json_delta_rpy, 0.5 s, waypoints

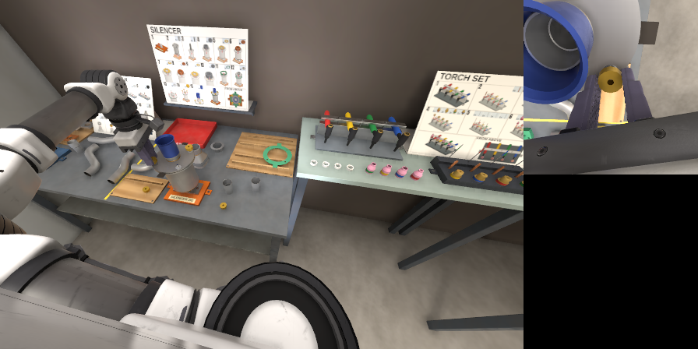R 587 447 213, 0 0 -100, -96 -27 0, 24. Base. Head 11 49. Camera 247 16 609, 65 13 -75, 20 -98 0

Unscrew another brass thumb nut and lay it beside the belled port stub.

{"arm": {"position": {"x": -0.1, "y": -1.1, "z": -0.9}, "rotation": {"roll": 0.1, "pitch": -0.1, "yaw": 57.3}, "grip": 0.00}, "head": {"pan": -0.1, "tilt": 0.0}}
